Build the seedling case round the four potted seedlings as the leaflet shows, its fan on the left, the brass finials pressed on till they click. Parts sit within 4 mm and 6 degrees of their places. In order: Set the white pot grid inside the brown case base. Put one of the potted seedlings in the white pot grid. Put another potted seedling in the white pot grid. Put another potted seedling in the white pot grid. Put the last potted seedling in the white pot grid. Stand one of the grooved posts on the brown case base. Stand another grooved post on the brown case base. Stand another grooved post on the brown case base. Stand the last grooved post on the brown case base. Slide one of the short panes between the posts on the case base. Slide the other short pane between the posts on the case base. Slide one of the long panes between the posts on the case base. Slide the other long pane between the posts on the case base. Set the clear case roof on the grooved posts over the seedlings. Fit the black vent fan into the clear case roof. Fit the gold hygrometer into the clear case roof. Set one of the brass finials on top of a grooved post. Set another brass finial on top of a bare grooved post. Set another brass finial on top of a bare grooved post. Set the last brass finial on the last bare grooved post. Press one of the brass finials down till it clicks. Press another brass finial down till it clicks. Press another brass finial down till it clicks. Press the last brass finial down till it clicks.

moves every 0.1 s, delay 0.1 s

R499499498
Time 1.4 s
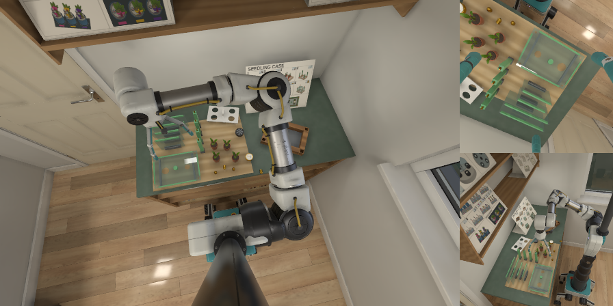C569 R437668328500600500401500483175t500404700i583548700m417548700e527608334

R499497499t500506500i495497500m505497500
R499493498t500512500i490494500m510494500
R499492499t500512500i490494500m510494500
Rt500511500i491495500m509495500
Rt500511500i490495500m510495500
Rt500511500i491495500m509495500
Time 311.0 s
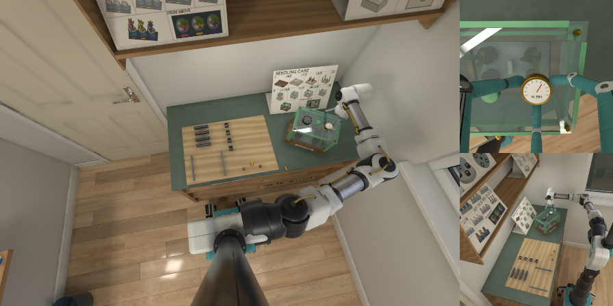C569 R646744384501600498564498423043t500473699i524514699m475514699e631663293

R499500498t500498500i502501500m499501499
Rt500497500i503501500m498501500
Rt500493500i506503500m496502500
Rt500492501i507504501m496502501
Rt500492501i507504501
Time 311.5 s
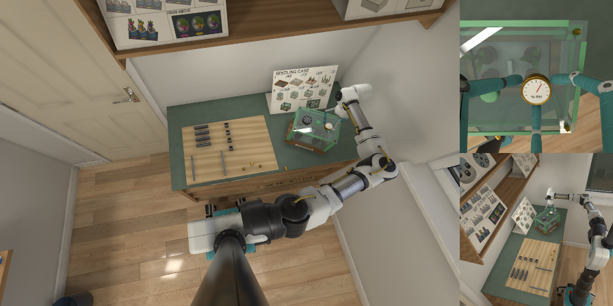C569 R646744383501600498564498423053t500467698i529517699m472516699e631663293

Rt500494501m498501500
Rt500495501
hold
Rt500502500i497498499m504498499
Rt500507499i490494498m510494498
Rt500512498i485491497m514492497
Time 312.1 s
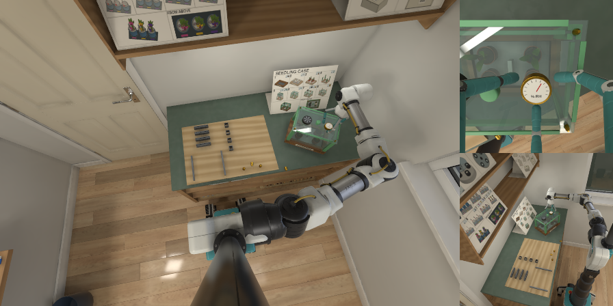C569 R646744384500600498564498423056t500465699i530518699m472516699e631663293

Rt500499501i502501501m496502501
Ri507504502m492505502
Rt500492502i508505502m491506502
Rt500493501i505504501m496502500
R498496499m500501500
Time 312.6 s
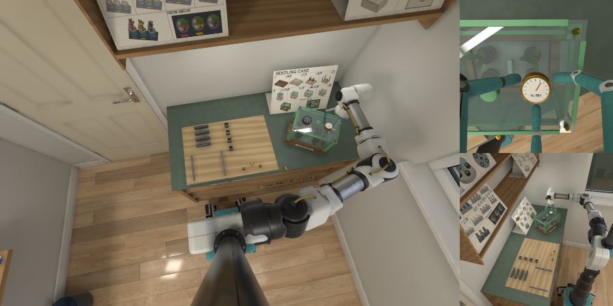C569 R646744384500600498564498423057t500467699i530517700m469518700e631663293

R498489499t500495501m501499500
R498478499
R499467499t500502500i499499500
R499463498i498498500
R499465498
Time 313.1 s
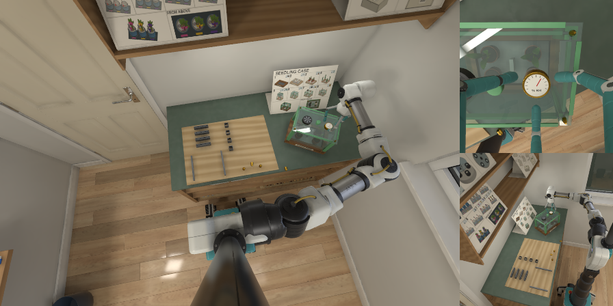C569 R646736383500600498564498423060t500463700i532518700m470517700e632662293

R499474498t500502500
hold
hold
hold
hold
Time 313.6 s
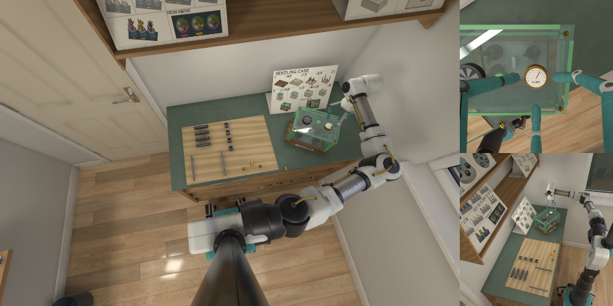C569 R646730383500600498564498423057t500465700i531517700m470517700e632661293

hold
B495498500
B484494500
B470488501
B458483501
B450480500
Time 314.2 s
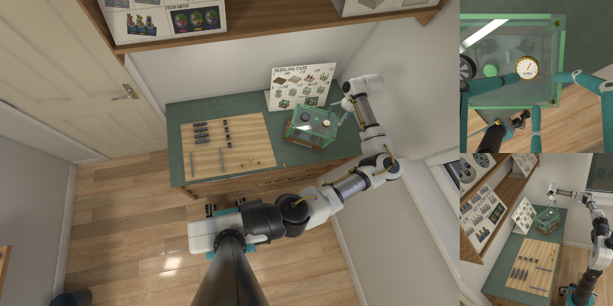C570 R648729383501600497564497423057t500465700i531517700m470517700e633661294

B449479500
B453481500
B462486500
B475492500
hold
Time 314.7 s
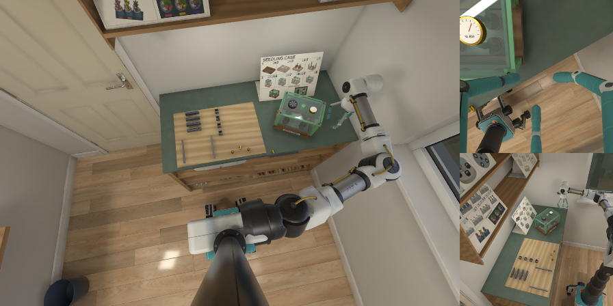C569 R645730384500600498564498423057t500465700i531517700m470517700e628661295

R493496501
hold
hold
hold
hold
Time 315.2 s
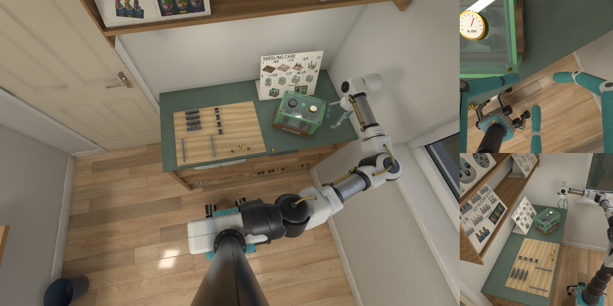C569 R646729384501600498564498423057t500465700i531517700m470517700e632661293

hold
hold
hold
hold
R487502496t500504500i496498500m503499500
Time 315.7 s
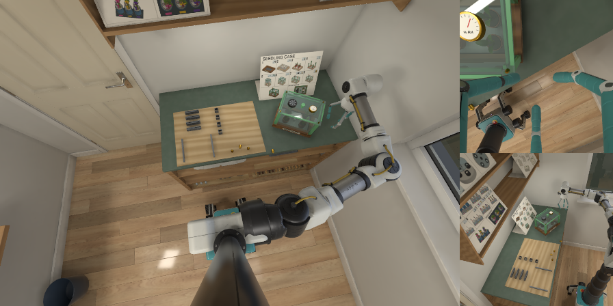C569 R646730383500600498564498423057t500465700i531517700m470517700e631661293

R474506495500498500500t500510500i491495500m508496500
R456511492500494500500t500512500i489494500m511494500
R442514490500489500500t500504499i496498499m504498499
R433518489500483501500t500508498i490494497m509495498
R429519488500479501500t500502500i498499500m503498500
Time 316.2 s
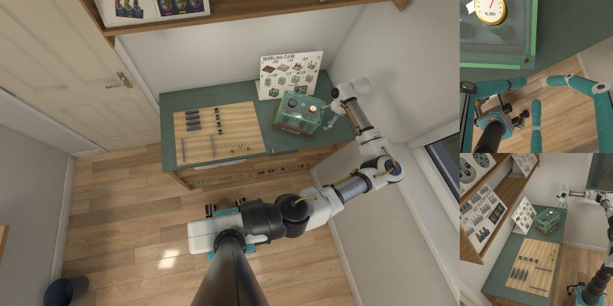C569 R632734381501600498570498428036t500476699i521512699m479512699e632661290

R428520488501477501500t500504499i495497499m505497499
R428520487501475501500t500498501i502501501m499501501
R428520487500475501500
R428520487500475501500m498501501
R427520488500475501500e492512514
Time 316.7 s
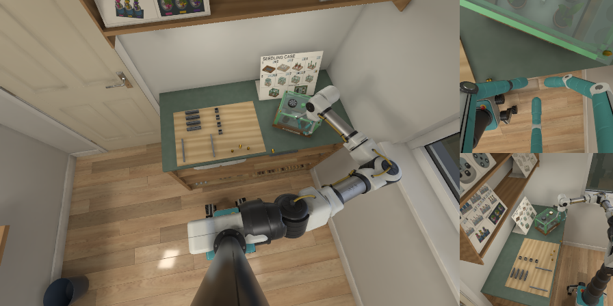C569 R604742377501600499589498455029t500478700i518510699m482511699e633663290

R427520488500475501500e490513517
R428520488500474501500
R428520488500474501500
R428520488500474501500
R428520488501475501500
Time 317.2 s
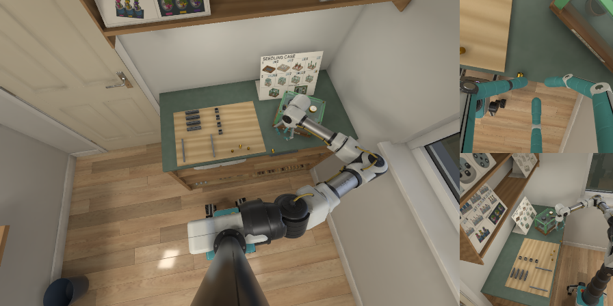C569 R576751373501600499599499489030t500478700i518510699m482511699e628669298

R429520488501475501500
R429520487501475501500
R430519488500476501500e472523528
R432519489500477501500e470522528
R442516491501481500500
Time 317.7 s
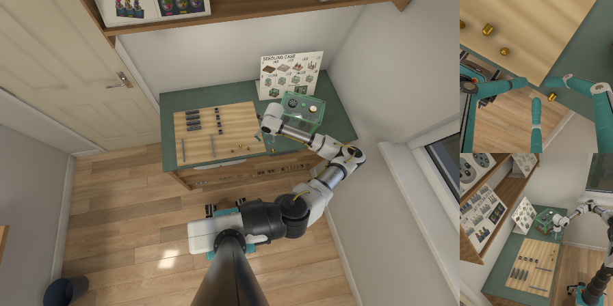C569 R548760368500600500597500523030t500478700i518510699m482511699e619680308

R453515491501486500500
R464520493501490500500
R472527494500493501500
R482533496
R491533498500498500500
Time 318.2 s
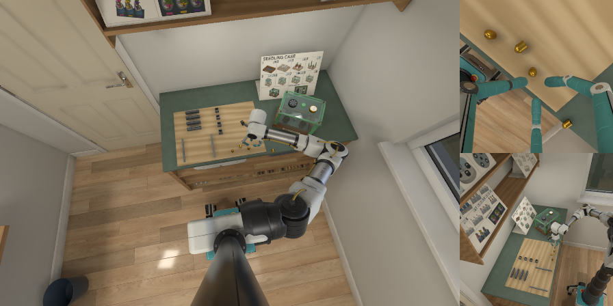C569 R532768366500600500592500540030t500478700i518510699m482511699e609687316

R496524498
hold
hold
hold
hold
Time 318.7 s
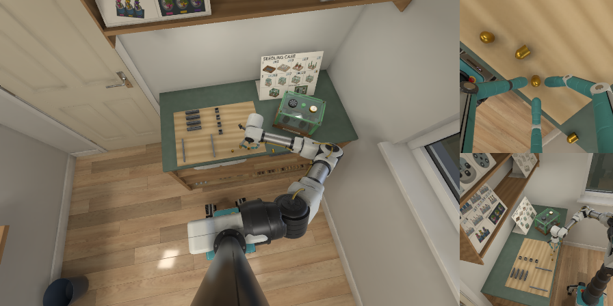C569 R530776365500600500591500541030t500478700i518510699m482511699e606692316

hold
R500499499
hold
R501500499
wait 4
R498509498
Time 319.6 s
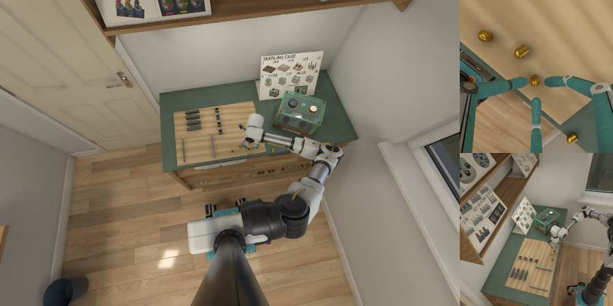C569 R531776365500600500591500541030t500478700i518510699m482511699e606692316

R498518497
R498524497
R499522498
R499515498e500503498
hold
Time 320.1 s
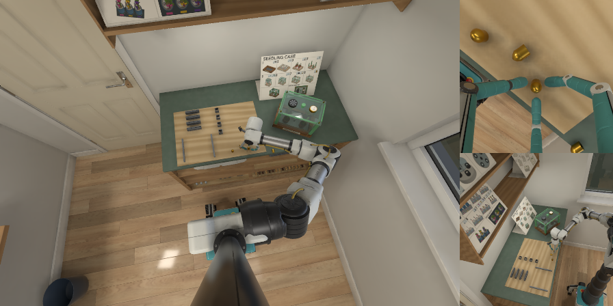C569 R530784365500600500591500541030t500478700i518510699m482511699e605695315

R499502499
hold
hold
hold
Rt500511498i488493496m512493496
Rt500514496
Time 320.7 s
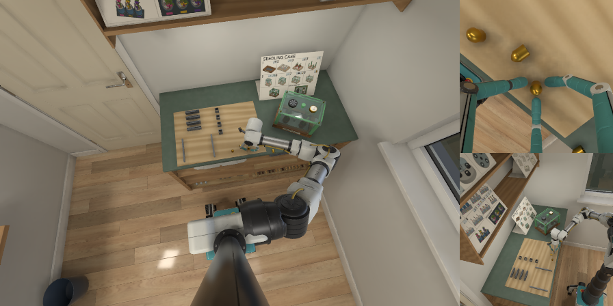C569 R530785365500600500591500541030t500479700i518510699m482511699e605695315

Rt500514496i488493496m512493496
Rt500514495i488493495m512493495
Rt500514495
hold
Rm512491495
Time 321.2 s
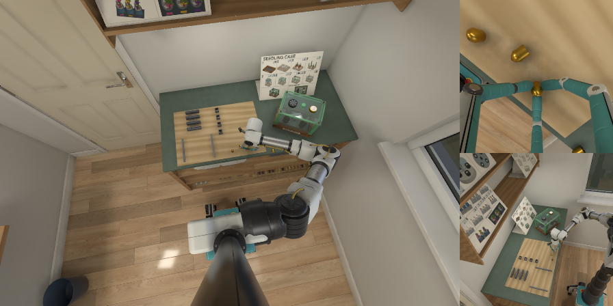C569 R530785365500600500591500541013t500488697i511507697m489508697e605695315

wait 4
R498498499
hold
hold
R499487498
R499475499
R501461501
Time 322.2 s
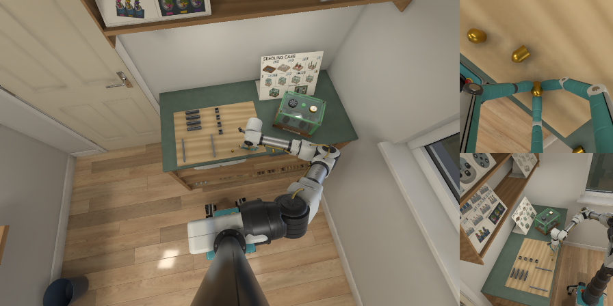C569 R530784365500600500591500541013t500488697i511507697m489508697e605695315

R504455503
R509459507
R513467512
R521470519
R529467528500500499500
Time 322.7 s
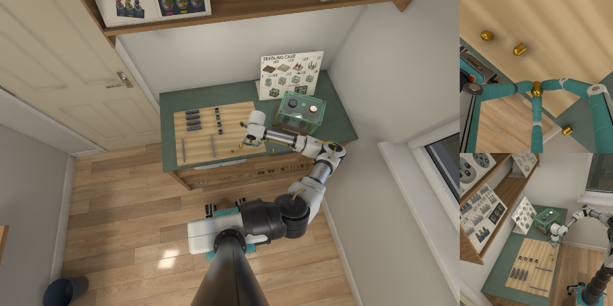C569 R532770367500600500591500541013t500488697i511507697m489508697e608689316

R536463534500499498500e511475501
R540459538
R542458539500499498500
R542457539500500498500
R543457539501500498500
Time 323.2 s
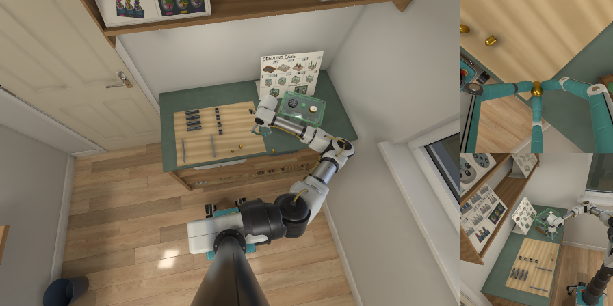C569 R547756381502600500591498542013t500488697i511507697m489508697e611680317

R543457539501500498500
R543457539501500498500
R542457539501499498500
R540459538500499498500
R537461535
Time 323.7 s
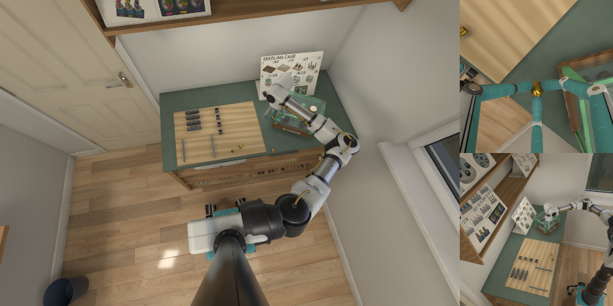C569 R564739397504600501591496542013t500488697i511507697m489508697e611673319

R531468528500500498500e491484512
R523478521
R515496514
R509513508501500499500
R504526503
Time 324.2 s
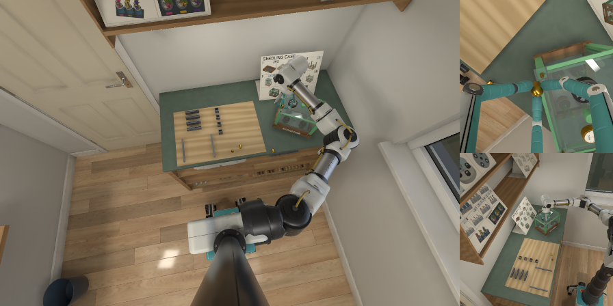C570 R576728409505600500590495542013t500488697i511507697m489508697e608667324

R502529501
R500521499
R499511499
hold
hold
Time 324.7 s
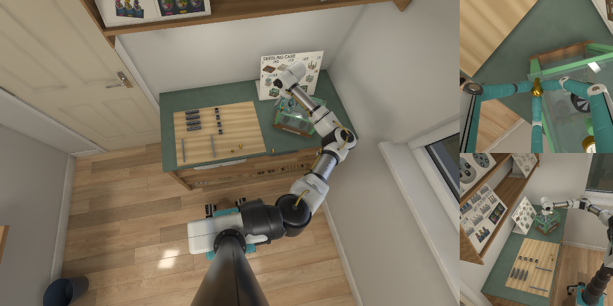C570 R578738410506600501590494542013t500488697i511507697m489508697e607671323

R499499498
hold
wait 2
R499499499500500498500
R498500500500500497500
R498501500500500495500
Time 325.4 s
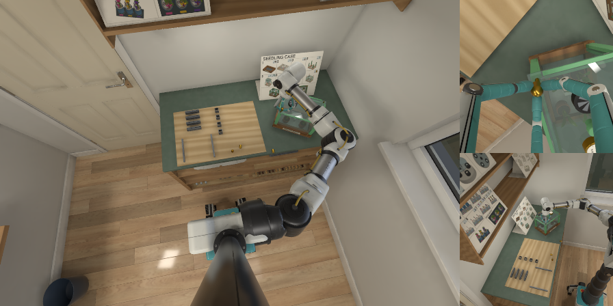C570 R578738410507600501590494542013t500488697i511507697m489508697e607671323

R498501500500500495500
hold
hold
R499501499
R499502499
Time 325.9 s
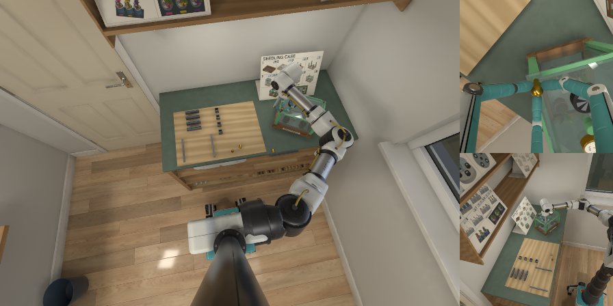C570 R578739410511599501590489542013t500488697i511507697m489508697e605671325

R499504499
R499504499
R499505498
R499505498
R499505498
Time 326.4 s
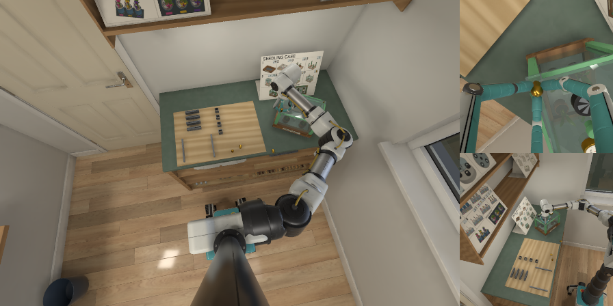C570 R578741411511599501590489542013t500488697i511507697m489508697e605672325

R499504498
R499503498
hold
hold
Rt500509497i491494496m509493496
Rt500503499i497498499m503498499
